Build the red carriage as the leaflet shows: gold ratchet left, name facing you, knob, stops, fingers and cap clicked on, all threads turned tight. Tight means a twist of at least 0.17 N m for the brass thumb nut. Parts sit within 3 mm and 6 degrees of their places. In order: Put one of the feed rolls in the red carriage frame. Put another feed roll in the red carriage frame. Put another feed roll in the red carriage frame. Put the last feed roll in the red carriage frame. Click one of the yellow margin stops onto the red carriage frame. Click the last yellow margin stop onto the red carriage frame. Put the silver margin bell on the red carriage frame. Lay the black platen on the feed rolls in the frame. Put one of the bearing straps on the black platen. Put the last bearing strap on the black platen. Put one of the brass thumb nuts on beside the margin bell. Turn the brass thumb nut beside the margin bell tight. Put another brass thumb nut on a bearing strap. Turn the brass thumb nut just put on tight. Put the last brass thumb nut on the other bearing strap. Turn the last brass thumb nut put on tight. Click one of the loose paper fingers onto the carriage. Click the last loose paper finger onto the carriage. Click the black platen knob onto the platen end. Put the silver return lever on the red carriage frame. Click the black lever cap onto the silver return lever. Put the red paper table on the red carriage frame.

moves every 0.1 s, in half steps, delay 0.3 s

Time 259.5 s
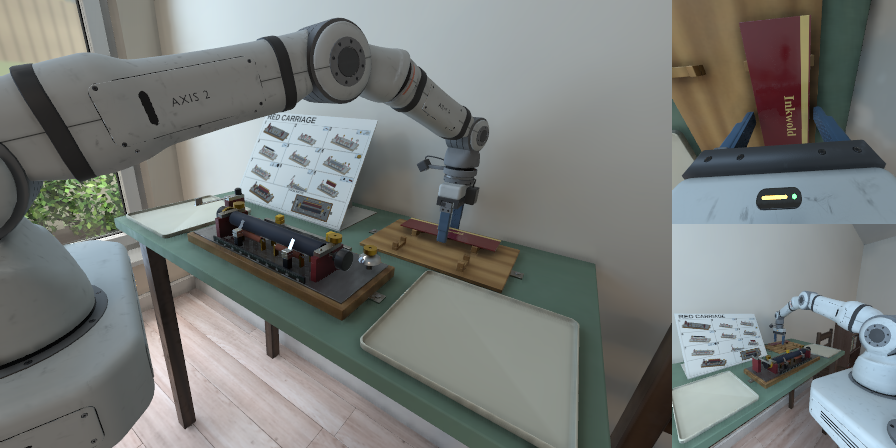C522 R572575425500600499559501581084e500489373

R500498500500500500460
R498498499500500500460
R498498499500500500460
R500500500500500500460
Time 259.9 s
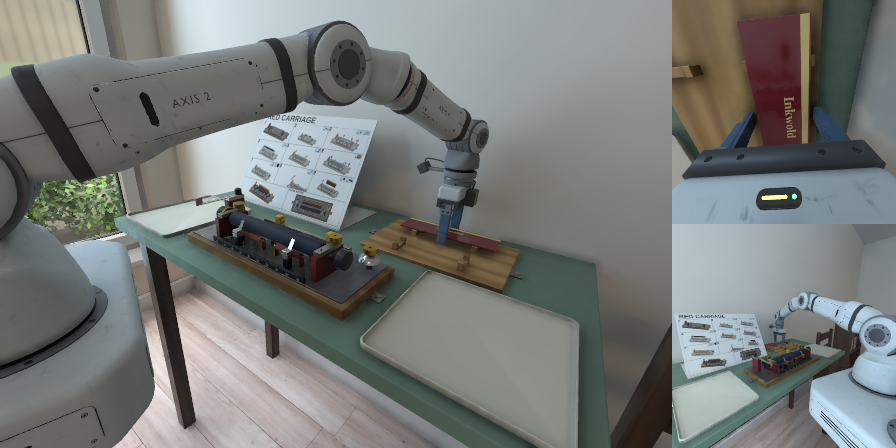C522 R572576425500600499559501581081e500490373

R500500500500500500490
R500500500500500500490
R500500500500500500490
hold
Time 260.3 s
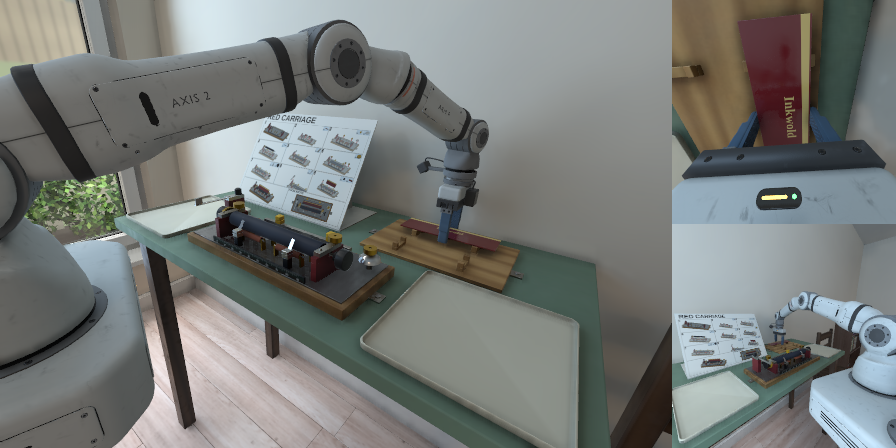C522 R572576425500600499559501581069e500489373

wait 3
R498486499500506500500
R500474497500516500500
R496468492498538499500
R491476485498562499500
R489484481500576500500
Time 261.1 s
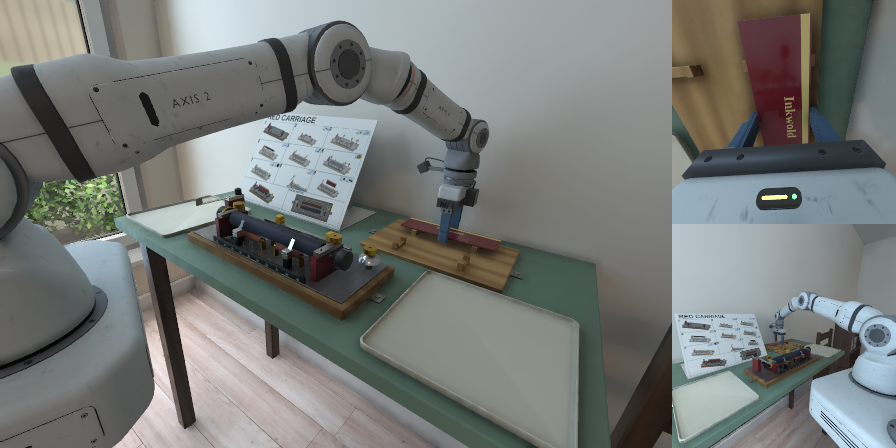C522 R572574425500600499561501579069e499488373

R488488476500580500500
R487492475500580500500
R485492473500580500500
R485494473500578500500
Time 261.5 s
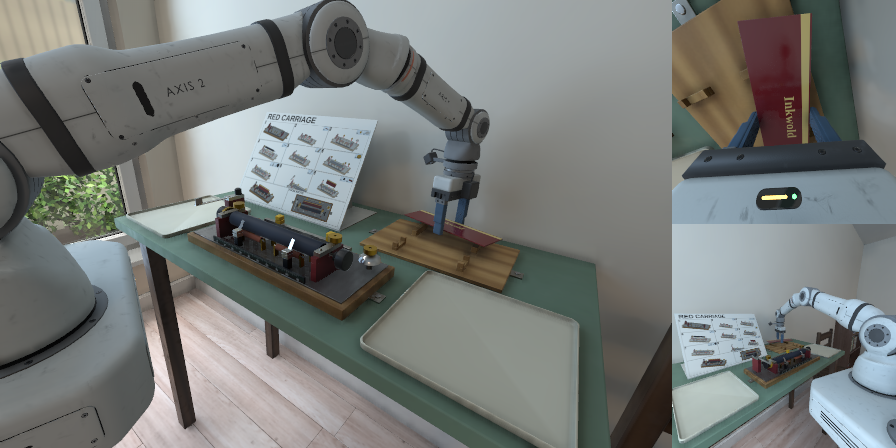C522 R570570422500600499588501547069e498481371

R487496475500578500500
R485498476500580500500
R484496475500580500500
R485498473500580500500
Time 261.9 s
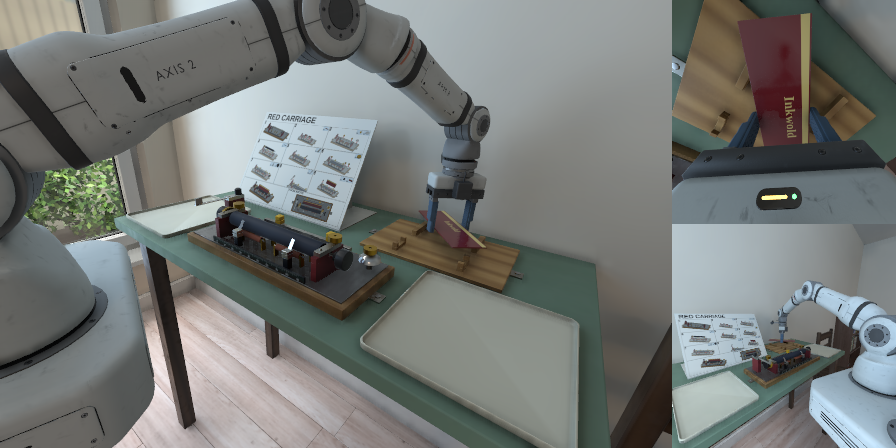C522 R568569417499600499600500494069e496474368

R485498473500580500500
R487500475500580500500
R484498475500580500500
R484500475499580502500
